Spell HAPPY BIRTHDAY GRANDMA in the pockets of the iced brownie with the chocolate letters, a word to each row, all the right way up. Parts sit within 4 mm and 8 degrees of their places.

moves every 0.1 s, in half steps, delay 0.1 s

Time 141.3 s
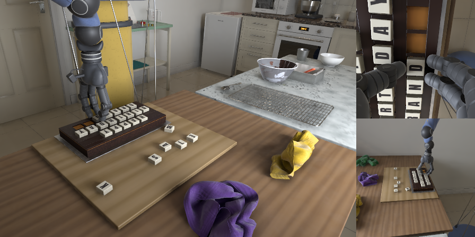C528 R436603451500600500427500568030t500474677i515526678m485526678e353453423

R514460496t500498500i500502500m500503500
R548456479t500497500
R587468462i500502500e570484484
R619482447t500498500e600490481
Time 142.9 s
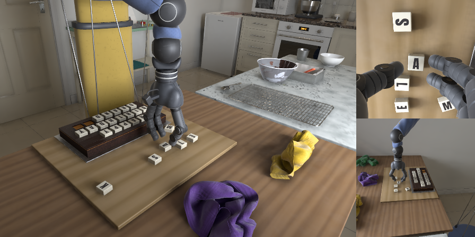C528 R495606423500600500426500567036t500470677i515528678m485529678e406456422

R499514504
R496524505
R496526505
R499520504t500504500i500496500m500496500
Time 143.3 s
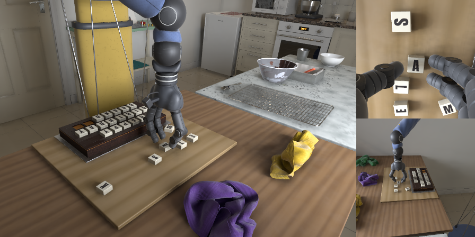C528 R494609423500600500426500567036t500470677i515528678m485529678e406458422

Rt500505500i500495500
Rt500505500m500495500
Rt500505500i500495500m500495500
Rt500505500i500495500m500496500
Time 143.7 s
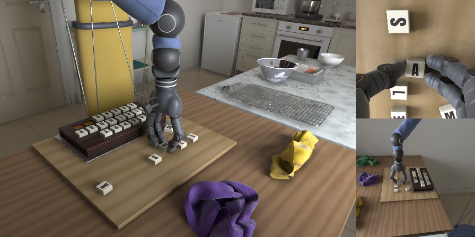C528 R494612423500600500426500567028t500475677i515524678m485525678e406460423

Rt500501500i500499500m500501500
Rt500503499i500498499m500498499
Rt500505498i500497499m500497499
Rm500496499
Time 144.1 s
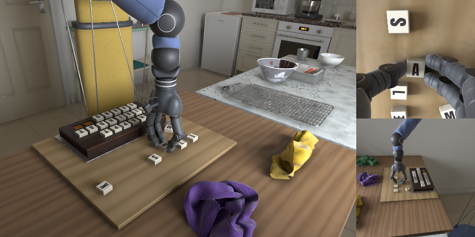C528 R494612423500600500426500567025t500476677i515523678m485524678e406460423

R497492503500498500500t500505498i500496499m500495499
R479470508500486500500i500495499
R452446512500470500500
R412430521498444499500m500496499
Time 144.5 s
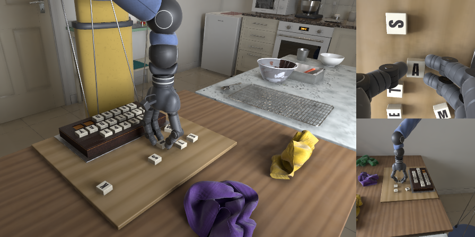C528 R489607424501600500419501559024t500476676i515523678m485523678e401455421

R377430527499422502500e400426486
R358454532499412502500e394432492
R358482534501408503500
R360498532501408503500
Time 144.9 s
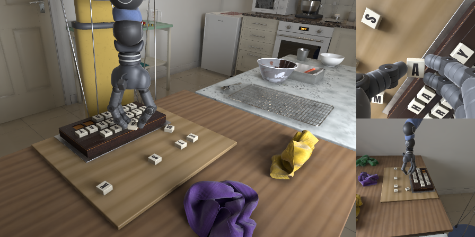C528 R466597429501600499401501511024t500476676i515523678m485523678e384443419

R365500530499410502500
R367504530499414502500
R372506529499418502500e403482516
R396506524499434502500e413496517
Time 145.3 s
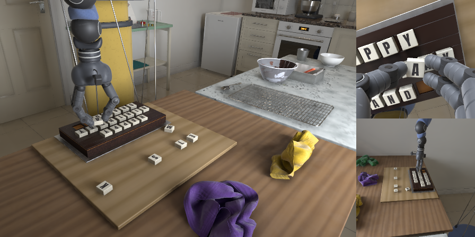C528 R437598435501600499414501449024t500476676i515523678m485523678e360438421

R430506516499454502500
R464506510501476503500e452524512
hold
R499498502
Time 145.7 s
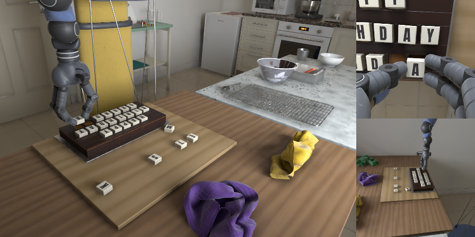C528 R424600438501600500432500427024t500476676i515523678m485523678e346438424

R501496503499500502500
hold
hold
R499502502
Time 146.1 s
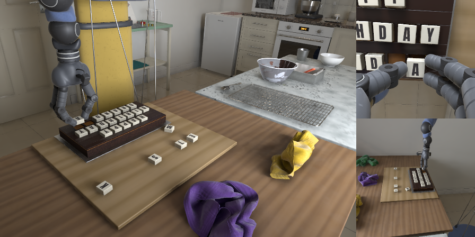C528 R424600438500600500432500426024t500476676i515523678m485523678e345439425

R498510499500498500500e489520503
R498514499e484530505
R497512501e484528505
R501506503e488522505
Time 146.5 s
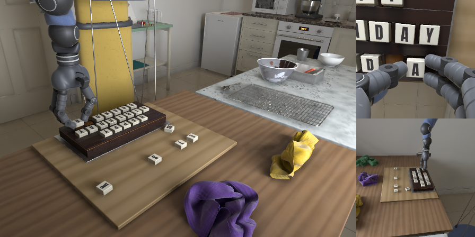C528 R424602437500600500433500426024t500476676i515523678m485523678e343443425

Ri500496499m500497499e484520505
Rt500502500i500498500m500499500
R499498504t500499500i500501500m500501500
Rt500498500i500502500m500502500
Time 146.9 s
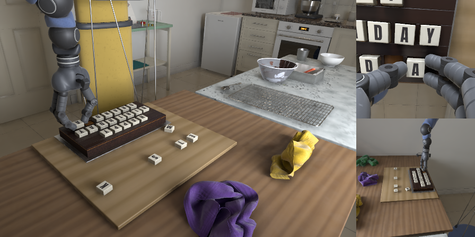C528 R424603437500600500433500426025t500476677i515523679m485523678e342445426

Rt500497500i500503500m500503500
hold
Ri500502500m500501500
hold
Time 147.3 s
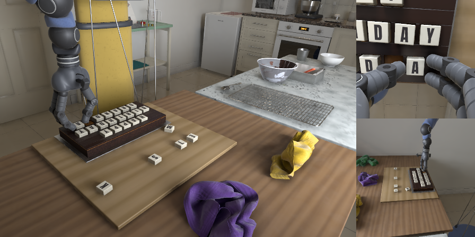C528 R424603437500600500433500426031t500473677i515526679m485526678e342445426

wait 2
R503486503e491504503
R511476505500498500500t500497500i500502500m500502500e484510505
R541474510500492500500e506524500
R579480516500486500500m500502500e550526486
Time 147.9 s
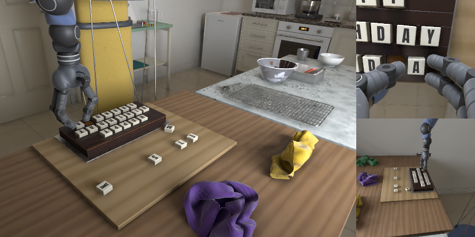C528 R425601438500600500433500425032t500472677i515527679m485526678e340446426

R616488523500482500500e603518473
R638494526499478502500m500501500
R646496528497474501500
R646496530498474499500
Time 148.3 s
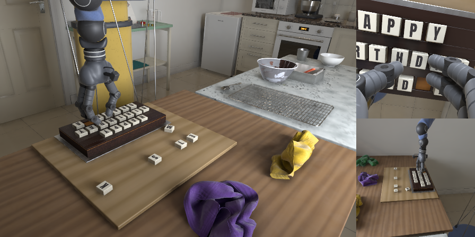C528 R446599441500600500443500418036t500470677i515528679m485528678e360450422

R644494530501476498500e640508493
R641498531500476500500
R638512528498476499500
R626526526498478499500
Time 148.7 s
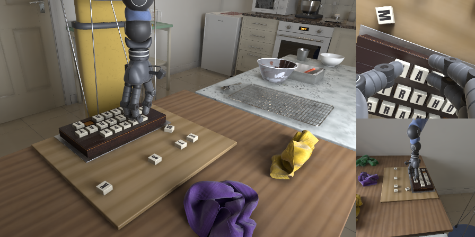C528 R476598447500600500459500409036t500470677i515528679m485529678e391452420

R590532519501484498500
R551532512501490498500
R516520503
R501504503
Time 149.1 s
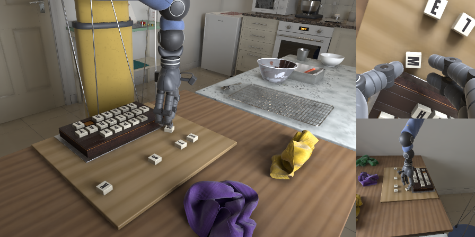C528 R497605451500600500471500404036t500470677i515528679m485529678e411458423

R499496502
hold
R501498503
hold
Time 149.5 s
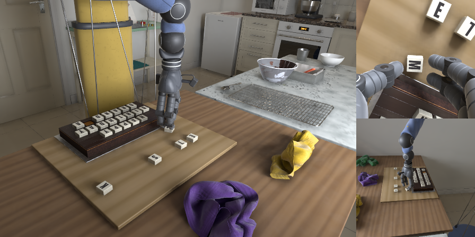C528 R497606451500600500471500404036t500470677i515528679m485529678e412458423

hold
R499498502
hold
R499498502
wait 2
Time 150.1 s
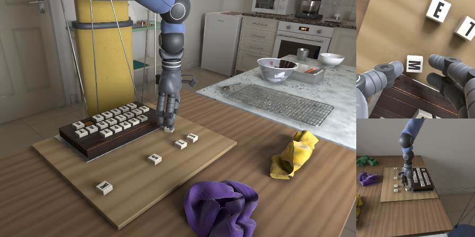C528 R497606451500600500471500404036t500470677i515528679m485529678e411458423

R497510503
R495522503
R497526503
R499520502t500505500i500494500m500495500
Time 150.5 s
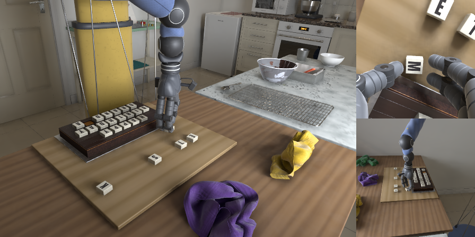C528 R496610451500600500471500404036t500470677i515528679m485529678e411460423

Rt500506500
Ri500494500m500495500
Rt500506500i500493500m500494500
Rt500501500i500498500m500495500
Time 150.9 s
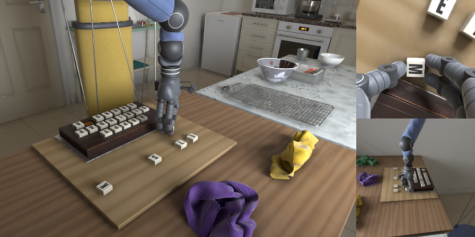C528 R496612451500600500471500404026t500475677i515523679m485524678e412462424

Rt500502499i500497499m500499499
Rt500505498i500496498m500498499
Rt500507498i500495498m500497499
Rm500496499
R499492502498502499500
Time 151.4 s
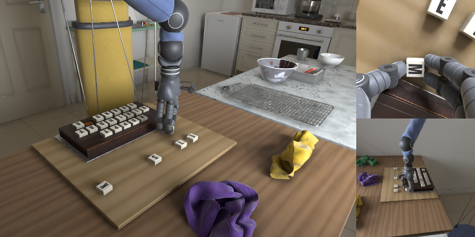C528 R496612451500600500471500404024t500476677i515522679m485523678e412462424

R495470503498514499500
R487446502500532500500
R472434502502560501500e455476488
R462434501502584501500e443482489
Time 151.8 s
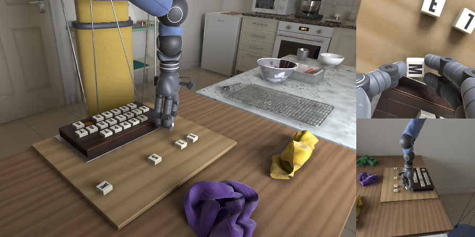C528 R494605451501600500456500410024t500476677i515522679m485523678e406458422

R457454497500598500500e433502492
R453480496500602500500e434520496
R453498498502604501500e444524499
R454500498502604501500
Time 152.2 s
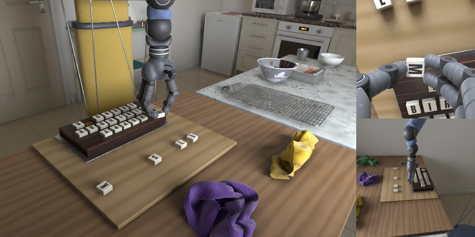C528 R486597450501600499412500452024t500476677i515522679m485523678e395459421

R454498498500604500500
R453498498500604500500
R453498498501606498500e442520505
R454498498501606498500
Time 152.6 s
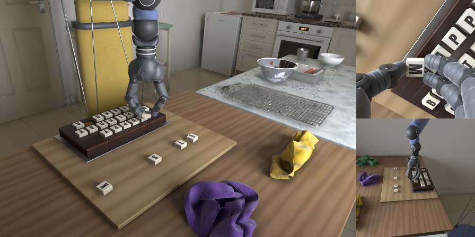C528 R475597449500600500406500535024t500476677i515522679m485523678e380464422

R454500498500604500500
R454498498502604501500
R453498498500604500500e445512508
R455498497500604500500e447510509
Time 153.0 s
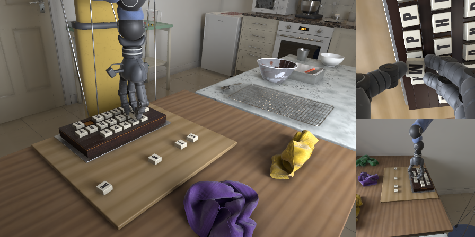C528 R467598448500600500448500585024t500476677i515522679m485523678e371468423

R454498498501604498500e442512511
R454498498501604498500e444510512
R453498498500604500500
R455498497502604501500
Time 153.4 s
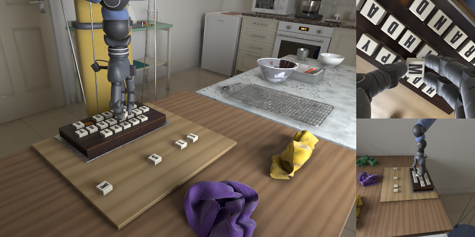C528 R457598447501600499521500598024t500476677i515522679m485523678e359469425

R455496497503604499500
R454498498501604498500e445502515
R453498498500606500500
R454498498500606500500
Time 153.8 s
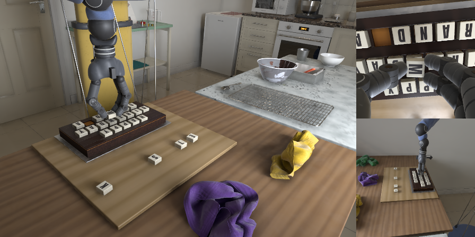C528 R447598446501600500583500556024t500476677i515522679m485523678e348471428

R454498498500604500500
R453500496500604500500e449500518
R455504497501604498500e450498518
R455506497501600498500e450496518
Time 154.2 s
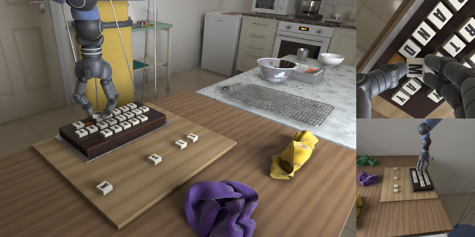C528 R437598445500600500599500483024t500476677i515522679m485523678e338472431

R466506500500576500500
R481502500500546500500
R495500503500520500500
R497498503500508500500
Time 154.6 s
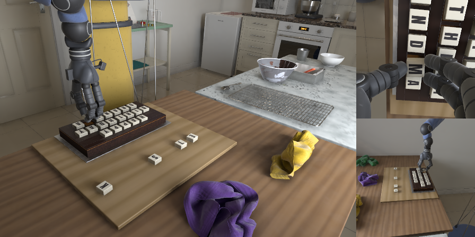C528 R430600444500600500575500434024t500476677i515522679m485523678e331471434

hold
hold
hold
R501498503
hold
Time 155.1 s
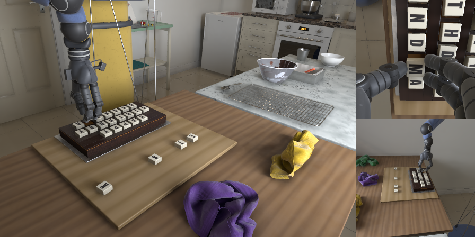C528 R430600444500600500572500431024t500476677i515522679m485523678e331472434

R503498503
hold
hold
hold
R501502503
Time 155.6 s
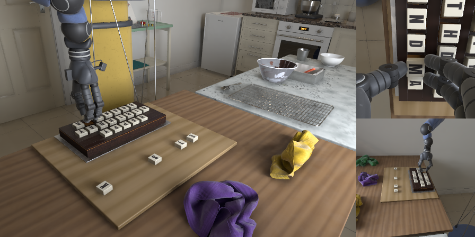C528 R430600444500600500572500431024t500476677i515522679m485523678e331472434

R501510503
R501512503
R501510503
R501504503
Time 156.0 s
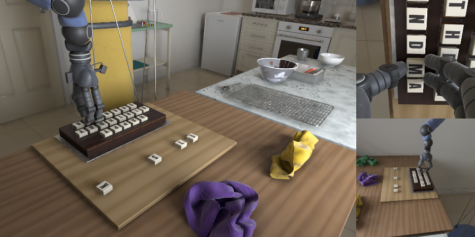C528 R430602444500600500572500431024t500476677i515522679m485523678e332473434

R501500503t500504499i500497499m500497499
Rt500501500i500499500m500499500
Rt500499500i500501500m500501500
Rt500498500i500502500m500502500
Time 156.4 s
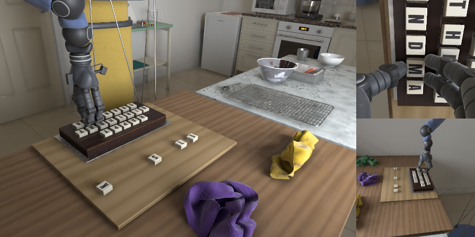C528 R430603444500600500572500431026t500475677i515523679m485524679e332473434

Rt500497500i500503500m500504500
Rt500497500i500503500
Rm500502500
hold
hold
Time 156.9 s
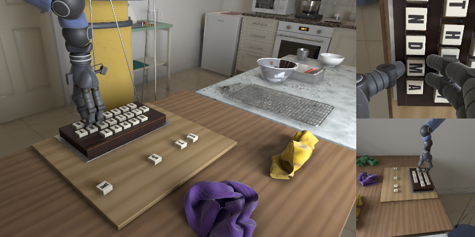C528 R430603444500600500572500431031t500472677i515525679m485527678e332473434

hold
R499490502
R499478502t500497500i500505500m500503500
R499460504t500489500i500512500m500511500
R498446508t500481499i500520499m500519499
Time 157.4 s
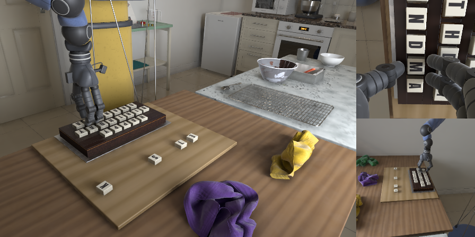C528 R430601444500600500572500431033t500471677i515527679m485527678e331472434

R486438517t500475499i500525499m500525499
R473434527t500480499i500520499m500520499
R459434540t500488500m500513500e450462514
R450436547e447458517
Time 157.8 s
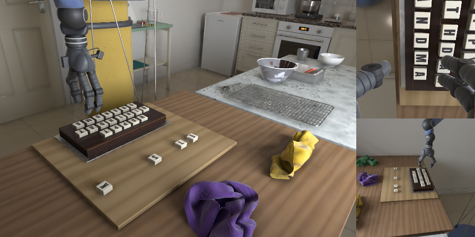C528 R427589447500600499572499431080t500448677i515551678m485550678e326467435

R449438549
R457440545
R469456532
R484474518
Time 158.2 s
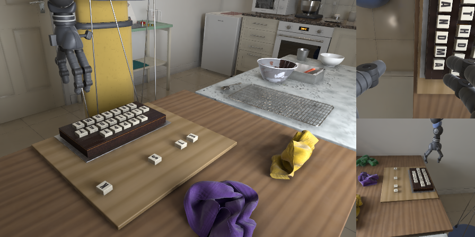C528 R416575457501600499572499431090t500443677i515555678m485556678e314459440

R493488508
hold
hold
hold
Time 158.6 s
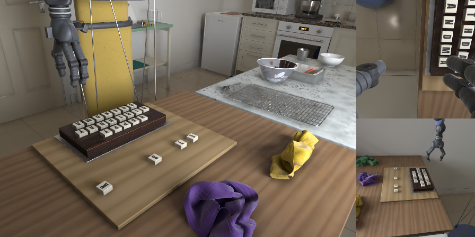C528 R415573458500600500572500431090t500443677i515555678m485556678e313458440

hold
hold
R501496504
hold
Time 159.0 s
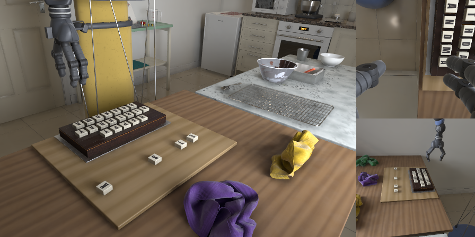C528 R414573458500600500572500431090t500443677i515555678m485556678e313458440

hold
hold
hold
hold
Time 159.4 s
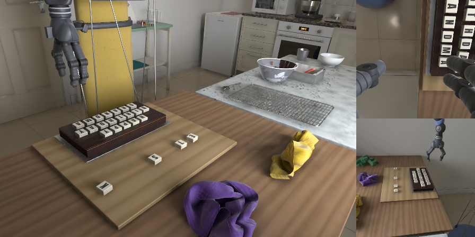C528 R415573458500600500572500431090t500443677i515555678m485556678e314458440

done
